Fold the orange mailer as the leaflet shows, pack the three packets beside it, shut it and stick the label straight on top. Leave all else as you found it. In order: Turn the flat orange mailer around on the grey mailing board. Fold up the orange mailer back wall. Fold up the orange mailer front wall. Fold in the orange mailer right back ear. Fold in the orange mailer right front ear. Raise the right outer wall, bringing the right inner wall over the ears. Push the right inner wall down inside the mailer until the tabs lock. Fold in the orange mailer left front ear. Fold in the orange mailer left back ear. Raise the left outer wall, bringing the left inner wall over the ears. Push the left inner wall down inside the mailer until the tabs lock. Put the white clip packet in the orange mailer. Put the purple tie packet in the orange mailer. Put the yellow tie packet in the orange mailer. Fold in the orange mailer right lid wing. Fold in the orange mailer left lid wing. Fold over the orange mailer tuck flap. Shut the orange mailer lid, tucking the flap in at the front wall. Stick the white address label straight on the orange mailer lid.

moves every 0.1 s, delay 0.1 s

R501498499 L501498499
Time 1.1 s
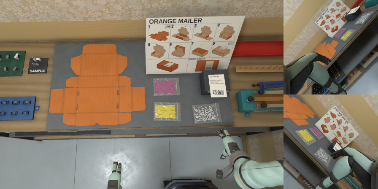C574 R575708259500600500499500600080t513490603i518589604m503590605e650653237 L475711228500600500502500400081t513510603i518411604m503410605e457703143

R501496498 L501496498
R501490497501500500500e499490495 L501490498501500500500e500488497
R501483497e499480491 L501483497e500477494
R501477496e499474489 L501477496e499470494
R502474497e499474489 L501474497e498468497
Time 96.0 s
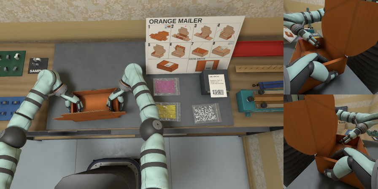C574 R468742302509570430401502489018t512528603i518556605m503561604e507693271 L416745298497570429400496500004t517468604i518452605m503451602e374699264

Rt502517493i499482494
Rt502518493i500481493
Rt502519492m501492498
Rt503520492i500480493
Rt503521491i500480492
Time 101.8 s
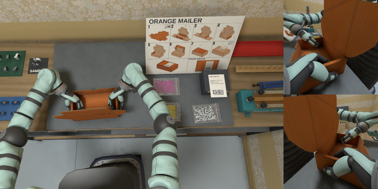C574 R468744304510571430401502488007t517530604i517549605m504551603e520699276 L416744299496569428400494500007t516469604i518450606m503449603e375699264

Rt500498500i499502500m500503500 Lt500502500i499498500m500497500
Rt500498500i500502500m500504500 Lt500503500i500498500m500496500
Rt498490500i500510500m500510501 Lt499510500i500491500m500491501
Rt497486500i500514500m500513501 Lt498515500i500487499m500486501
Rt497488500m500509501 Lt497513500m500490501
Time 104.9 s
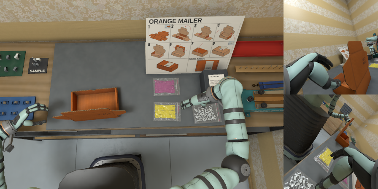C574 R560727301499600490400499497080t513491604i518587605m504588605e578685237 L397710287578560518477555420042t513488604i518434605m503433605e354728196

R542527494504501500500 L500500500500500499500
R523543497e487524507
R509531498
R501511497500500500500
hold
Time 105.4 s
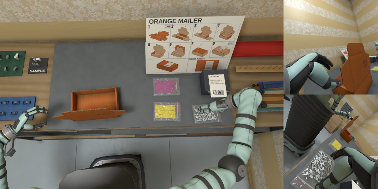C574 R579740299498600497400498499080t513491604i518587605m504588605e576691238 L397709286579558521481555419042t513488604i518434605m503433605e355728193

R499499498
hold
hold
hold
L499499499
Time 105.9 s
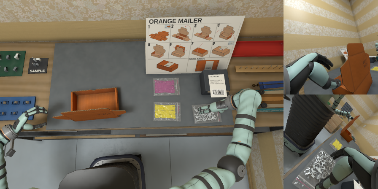C574 R579741299498600497400497499080t513491604i518587605m504588605e576691237 L397709286579558521480555419042t513488604i518434605m503433605e355728193

R499498499 L498499499
hold
R499498500
hold
R499498499 L499499499
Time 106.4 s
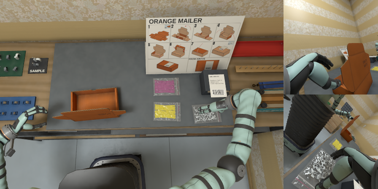C574 R579741299498600497400497499080t513491604i518587605m504588605e576691238 L397709286579558521480555419042t513488604i518434605m503433605e355728193

hold
Rm500499500
Ri498501500m500488500
Rt500499500i497501499m500466489
Rt500498500i496501499m501455470
Rm502465460
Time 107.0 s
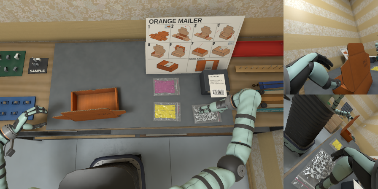C574 R579741299498600497400497499076t513491603i516588605m503572604e576691238 L397709286579558521480555419042t513488604i518434605m503433605e355728193

Ri498503499
Rm501496486
Rm500499495
hold
R499501499t500509501i500495501
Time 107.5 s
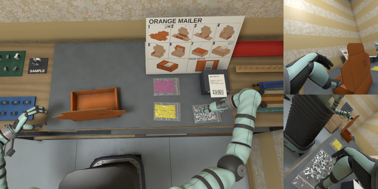C574 R579741299498600497400497499060t513489603i513588604m505537563e576691238 L397709286579558521480555419042t513488604i518434605m503433605e355728193

R498508498500498500500i500495501
R498513498500497500500t500508501i500496501
R498514498500497499500t500506500i500494500
R498512498500497499500t500505500i500494500
R499506498t500505500i500495500
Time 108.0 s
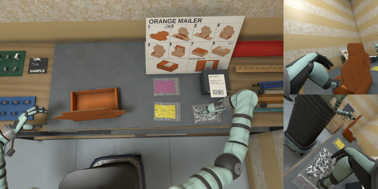C574 R579746298498600497400498495047t513499605i513582605m505537562e574694239 L397709286579558521480555419042t513488604i518434605m503433605e355728193

Rt500506500i500494500
Rt500506500i500493500
R500500499t502506500
Ri500493500
Rt501505500i500493500
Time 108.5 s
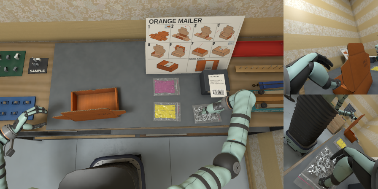C574 R579747298498600497400498494039t512504604i513575605m505537562e573694240 L397709286579558521480555419042t513488604i518434605m503433605e355728193

Rt501505501i500493501
Ri500494501
Ri500494500
Ri500496500
Ri500496500
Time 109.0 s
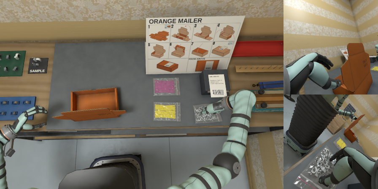C574 R579747298499600497400498494034t512506605i513570606m505537562e573694240 L397709286579558521480555419042t513488604i518434605m503433605e355728193

Ri500495500
hold
hold
Rt500504500i500495500
hold
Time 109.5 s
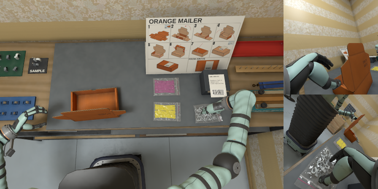C574 R579747298499600497400498494032t513507605i512567606m505537562e573694240 L397709286579558521480555419042t513488604i518434605m503433605e355728193

Ri501495500
Rt499504500i500494500
Ri500494500
Ri500494500
Rt500505500i501492500
Ri501491499
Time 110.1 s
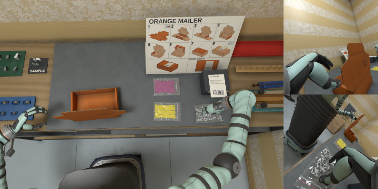C574 R579747298499600497400498494030t513508605i512564606m505536562e573694240 L397709286579558521480555419042t513488604i518434605m503433605e355728193

Ri501490499
Ri500491499
hold
Rt499500500i501492500
Rt500505499i501492498
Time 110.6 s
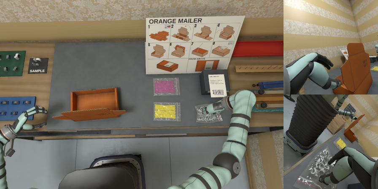C574 R579747298498600497400498494025t513509605i512557606m505536562e573694240 L397709286579558521480555419042t513488604i518434605m503433605e355728193

Rt501516498i503483494m500500498
Rt501526495i504475489m500500497
Rt502525494i504477490
Rt501521494m500500497
Rt501517495i501489496
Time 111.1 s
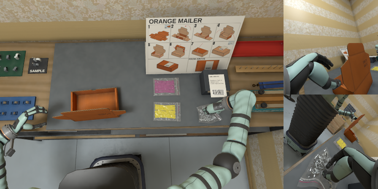C574 R579748298498600497400498494001t513523603i516537599m505536559e573694240 L397709286579558521480555419042t513488604i518434605m503433605e355728193

Rt502517495i502490496m500500497
R499499499t502518495i502489495
Rt502520494i503487494m500500497
Rt502521493i503486493
Rt502523492i503485492m500500498
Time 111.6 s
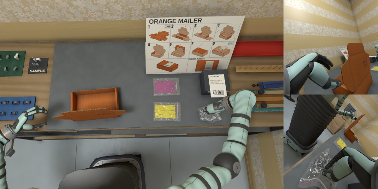C574 R579747298498600497400498494001t513523604i515535601m505537555e573694240 L397709286579558521480555419042t513488604i518434605m503433605e355728193

Ri503484492m500501498
Rt501525491i503484491
Rt501524492i503485491
hold
R500495498t500523493i503486492
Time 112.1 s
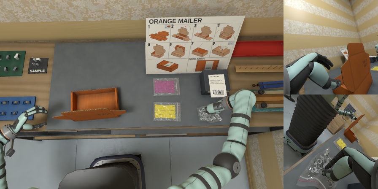C574 R579747299498600497400498494001t515522604i515535603m505538553e573694240 L397709286579558521480555419042t513488604i518434605m503433605e355728193

R500480498
R499466499i503486492
R499461498t499520494
R499460498i503485492
R500461499
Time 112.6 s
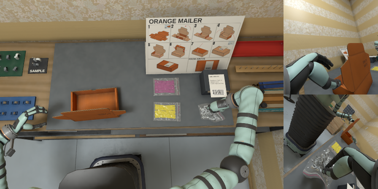C574 R579734298499600497400499494000t516526604i515538604m505538553e577688237 L397709286579558521480555419042t513488604i518434605m503433605e355728193

R500466500
R499480499
Ri503487493
hold
hold
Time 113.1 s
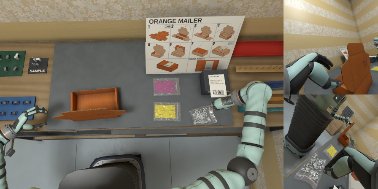C574 R579723298498600497400498494000t513529604i515535603m505538553e580680236 L397709286579558521480555419042t513488604i518434605m503433605e355728193

Ri502490495
hold
hold
Rt500507498i501498499m500501498
Rt500501499i500503501m500500499
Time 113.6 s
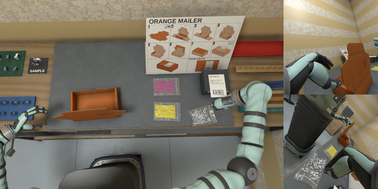C574 R579723298498600497400498494000t513529604i515536603m505538553e580680236 L397709286579558521480555419042t513488604i518434605m503433605e355728193

Ri500503500m500500502
Rm500499504
hold
Rt500507498i501494498m500499503
Rt499501501i499503502m500499507
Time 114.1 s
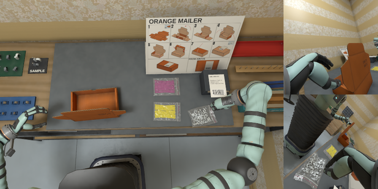C574 R579723298498600497400498494000t513529603i515540604m505537555e580680236 L397709286579558521480555419042t513488604i518434605m503433605e355728193

Rt499501501
Rt500501501
Rt500503500
Rt500504500
Ri500501500
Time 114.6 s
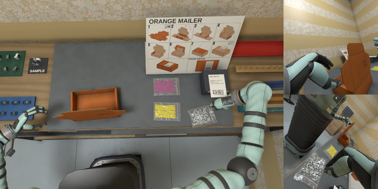C574 R579723298498600497400498494000t513531604i514543606m505536562e580680236 L397709286579558521480555419042t513488604i518434605m503433605e355728193

Rt500494502i499510502m500501508
Rt500478502i500527502m499508525
Rt500468501i502536501m498531539
Rt501468498i503534498m499549533
Rt500475496i503521497m499544516
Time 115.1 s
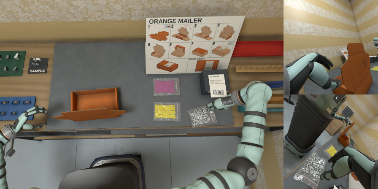C574 R579723298498600497400498494041t513508607i515571608m504553597e580680236 L397709286579558521480555419042t513488604i518434605m503433605e355728193

Ri502513497m500525503
Rm500510499
hold
Rm500502500
hold
Rt500502501i500499500m500498500
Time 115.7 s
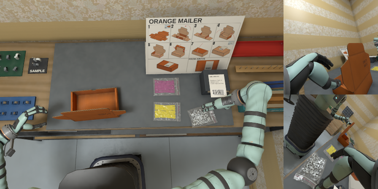C574 R579723298498600497400498494080t512489603i517588605m503590605e580680236 L397709286579558521480555419042t513488604i518434605m503433605e355728193

R493507495501495501500i501500500
R483520489500487502500i500501500
R482532489500487501500
R490541494500493500500
R496532497
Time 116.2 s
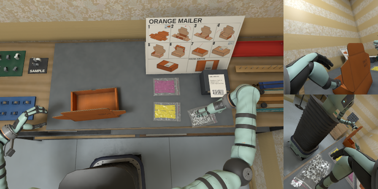C574 R573734295497600497402496479080t512492604i518587605m503588605e579686235 L397709286579558521480555419042t513488604i518434605m503433605e355728193

R498513498
R499501499
R500498499
hold
hold
hold
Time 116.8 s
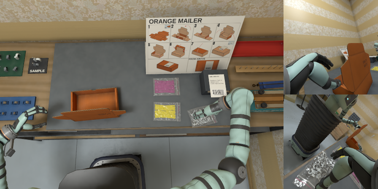C574 R573741295497600496402496479080t512492604i517588605m503588605e576691236 L397709286579558521480555419042t513488604i518434605m503433605e355728193

R499505499t500504501i500497501m500497501
R499513499t500507500i500494500m500494500
R499515499t500506500i500495500
R499514499t500504500i500496500m500496500
R499508499t500505500i500495500m500495500
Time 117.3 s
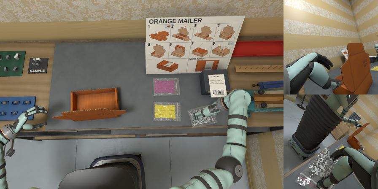C574 R573746295497600496402496479071t513498604i517582605m503582605e575694236 L397709286579558521480555419042t513488604i518434605m503433605e355728193

Rt500506500i500495500m500495500
Ri500495500m500495500
Rt502507501i500495500m500495500
Rt501502500i500495500m500495500
Ri500495500m500495500
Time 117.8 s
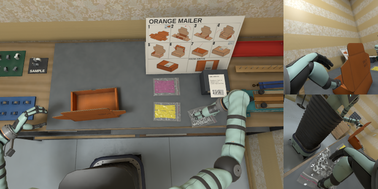C574 R573748295497600497402497479063t511499604i517574605m503576605e574695237 L397709286579558521480555419042t513488604i518434605m503433605e355728193

Ri500495500m500495500
R500500499500500501500i500495500m500495500
Ri500495500m500495500
R499500498i500495500m500495500
Ri501495500m500495500
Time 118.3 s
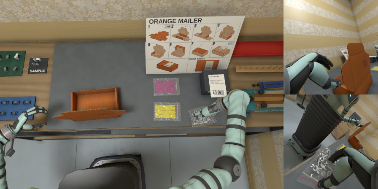C574 R573747295497600497402496478057t511500604i517567605m504571605e574695237 L397709286579558521480555419042t513488604i518434605m503433605e355728193

Ri501495500m500495500
Ri500495500m500495500
R500499499i500495500m500495500
Ri500495500m500495500
Ri500494500m500495500
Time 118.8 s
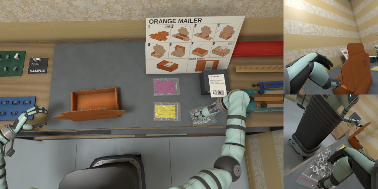C574 R573747295497600497402496478051t512500604i518561606m504566605e574695237 L397709286579558521480555419042t513488604i518434605m503433605e355728193

Ri500494500m500495500
Ri500493500m500494500
Ri500493500m500494500
Ri500492499m500494499
Ri500491499m500493499
